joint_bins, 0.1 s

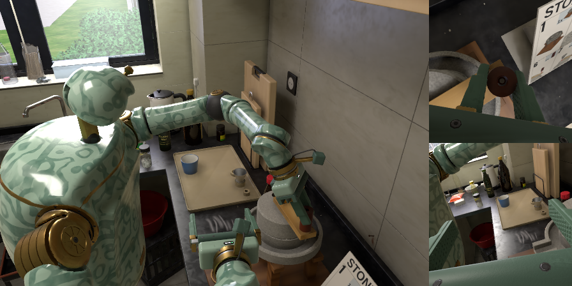R joints 41 48 -16 121 -70 78 -71, 387 -122 363, -15 99 -7, 99 15 -1, 110. L joints 112 10 -91 81 -125 85 24, 598 -46 299, 44 -23 -87, -44 -90 1, 29. Torso joints 279. Base. Camera 400 -670 863, -3 87 -49, 100 2 -3

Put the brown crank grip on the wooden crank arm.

128 128 128 128 128 128 128 255 128 128 128 128 128 128 128 110 128 128 128 128
